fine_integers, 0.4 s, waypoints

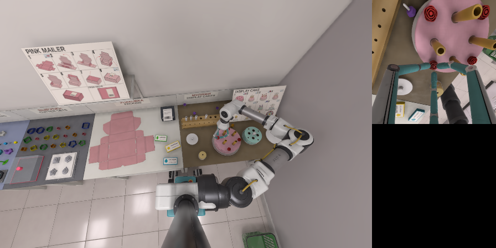R 392 -265 116, -21 1 -98, -97 -9 20, 17, tips 0 -17 197, 12 7 196, -12 7 197. Base. Camera 48 -11 1112, 42 -1 -91, -3 -100 -1
39222,-26493,11585,22164,-20261,-2457,1747,0,-1673,19737,1230,732,19632,-1236,730,19662,0,0,0

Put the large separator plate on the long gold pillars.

39407,-30842,18176,22170,-20448,-2306,3645,0,-2488,19950,2155,1251,19953,-2085,1267,19986,15,3,0
